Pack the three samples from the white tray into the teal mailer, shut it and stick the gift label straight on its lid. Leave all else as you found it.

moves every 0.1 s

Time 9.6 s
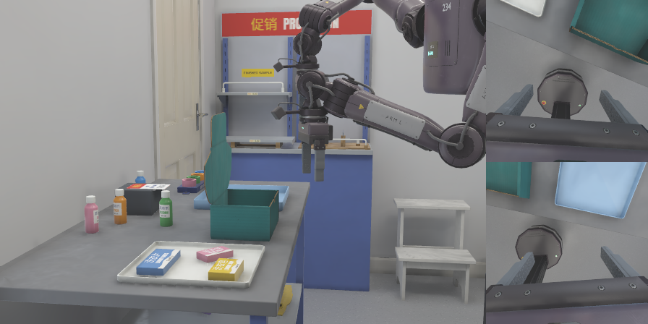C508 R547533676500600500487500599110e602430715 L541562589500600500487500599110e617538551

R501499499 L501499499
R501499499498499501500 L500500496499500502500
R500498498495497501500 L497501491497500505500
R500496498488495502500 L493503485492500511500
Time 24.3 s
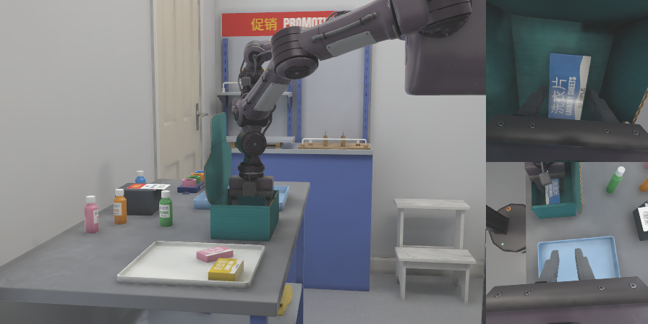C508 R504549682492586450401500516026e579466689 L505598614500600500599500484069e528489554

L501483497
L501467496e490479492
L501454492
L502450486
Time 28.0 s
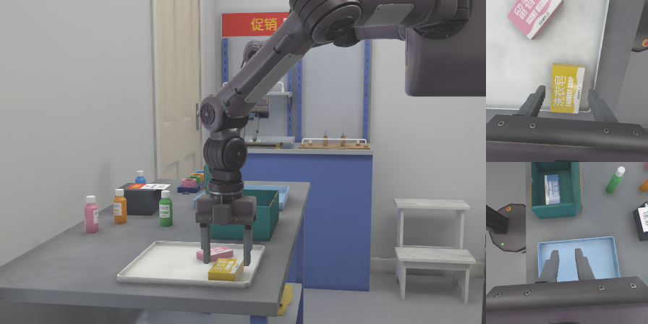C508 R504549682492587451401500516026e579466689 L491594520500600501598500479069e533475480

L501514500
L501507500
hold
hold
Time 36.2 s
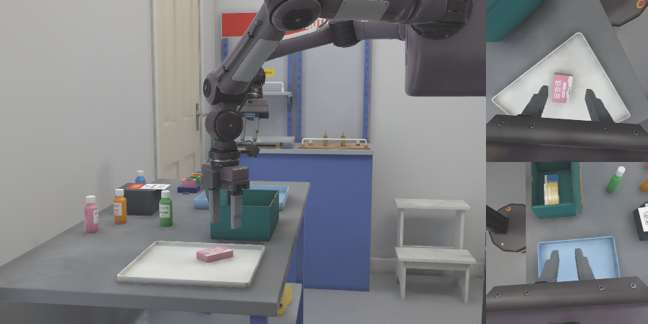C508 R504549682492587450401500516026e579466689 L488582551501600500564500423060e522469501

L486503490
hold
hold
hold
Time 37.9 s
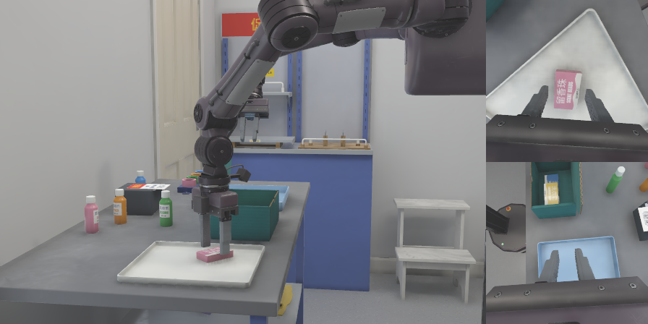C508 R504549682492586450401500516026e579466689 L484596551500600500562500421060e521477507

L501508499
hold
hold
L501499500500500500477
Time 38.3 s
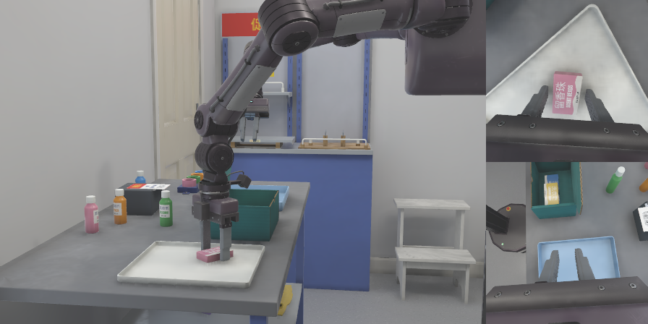C508 R504549682492586450401500516026e579466689 L484598551500600501562501421060e521478507

hold
hold
hold
hold
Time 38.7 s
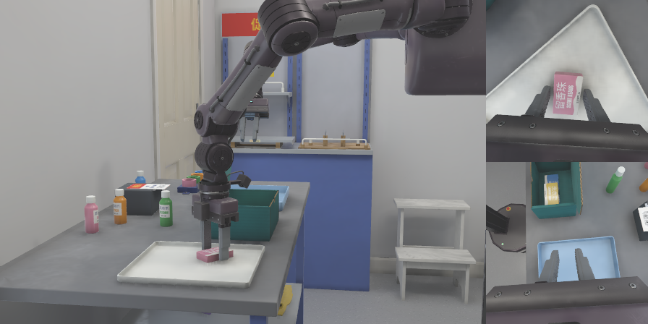C508 R504549682492586450401500516026e579466689 L484598551500600501562501421046e521479508

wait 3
L501499499500500500496
hold
hold
L504484501
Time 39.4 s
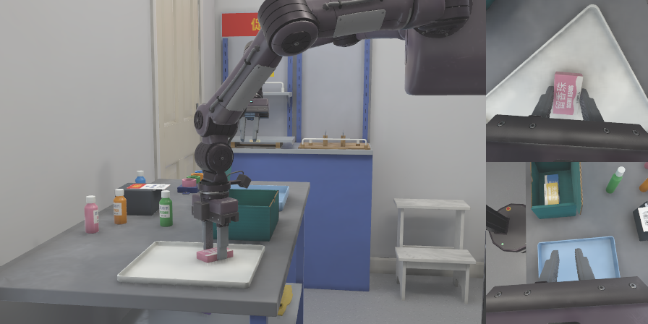C508 R504549682492586450401500516026e579466689 L484598551500600501562500421040e521479508

L508468503500499500500e499481493
L517459509500493500500e500478490
L528459515500486500500e501481490
L536463522500483500500
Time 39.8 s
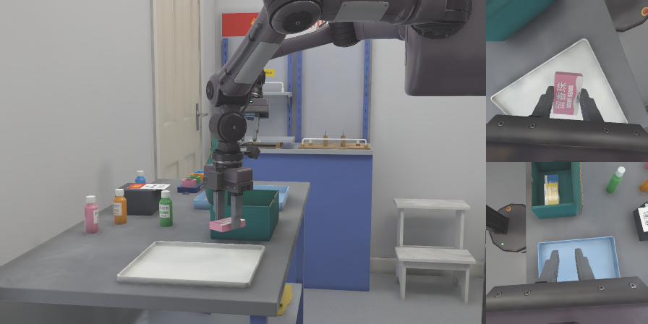C508 R504549682492586450401500516026e579466689 L493581556499600501572501431040e522469501

L541470527500482499500
L540477534500482499500
L535481541500482499500
L522487548499482499500
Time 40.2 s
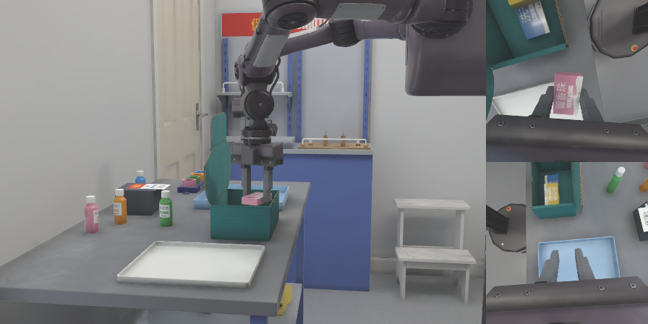C508 R504549682492586450401500516026e579466689 L508571572500600501588500453040e521468505

L508493554500482500500e491503550
L496498555500482500500
L488501550500483500500
L487502541501486500500
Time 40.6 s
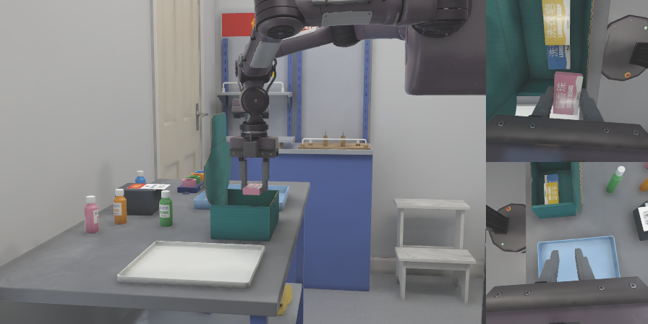C508 R504549682492586450401500516026e579466689 L507571593500600499597500475040e518470527

L489501530501490501500
L494500514501495501500
hold
L500499498
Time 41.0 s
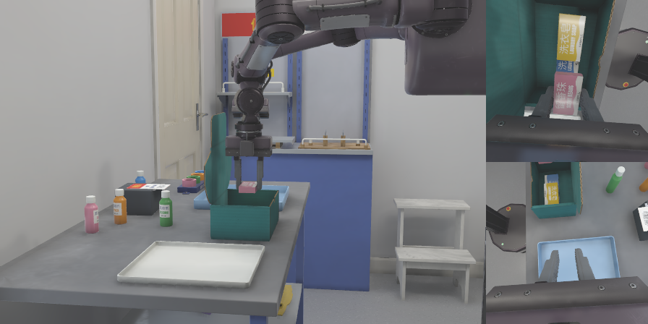C508 R504549682492586450401500516026e579466689 L503571602500600501599500484040e519472535

L500500498500500500500
hold
hold
L501509500
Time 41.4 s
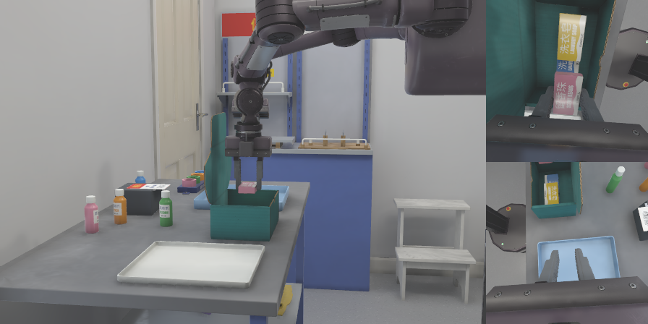C508 R504549682492586450401500516026e579466689 L503572602500600500599500484040e519472535

L501521501
L501530501
L501534500
L501533499
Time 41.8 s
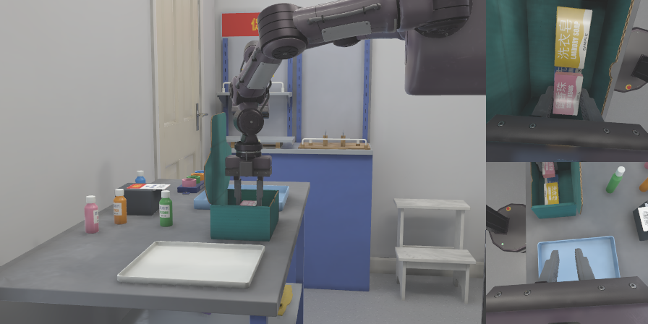C508 R504549682492586450401500516026e579466689 L503585602500600500599500484040e521480539

L501528498
L501520499
L501514499500500500514
hold
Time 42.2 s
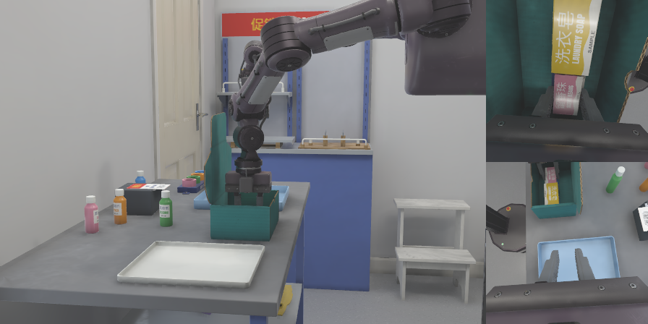C508 R504549682492586450401500516026e579466689 L503594602500600500599500484040e523486541

L501501498
hold
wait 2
L501499499
R503498499 L501497499
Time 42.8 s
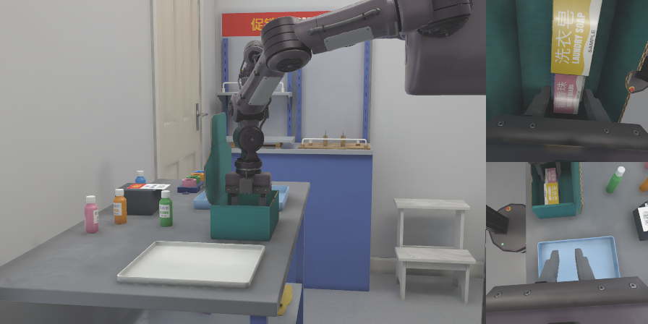C508 R504549682492586450401500516026e579466689 L503594602500600500599500484054e523486541

R507491505499501500500 L502484499e497489501
R511484512497502501500 L502469498
R515478517495503501500 L505456497
R516475519495504501500 L510450496500500500471
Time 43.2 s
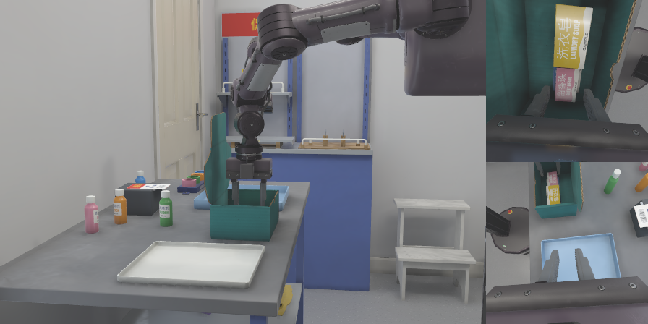C508 R507545686490585448402500518026e583463692 L503585602500600500599500484054e520478538

R514478516496503501500e504489502 L522456491
R512483512496502500500e500488499 L533466487
R507490505e496493497 L534480487
Re494499497 L529491490
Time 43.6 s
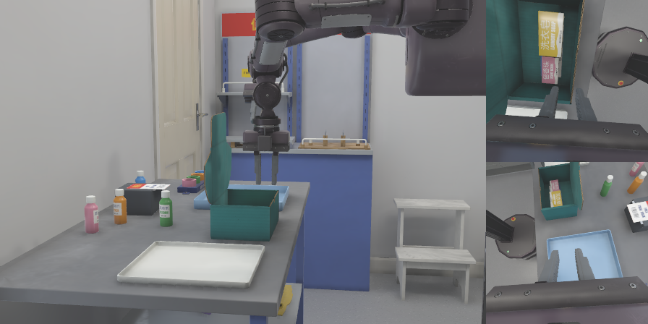C508 R512536694487581443402500522026e586459694 L514568599499600500599501484028e519471529

R501500497500500500500 L517497494
L506499498
L502500499
R502499498
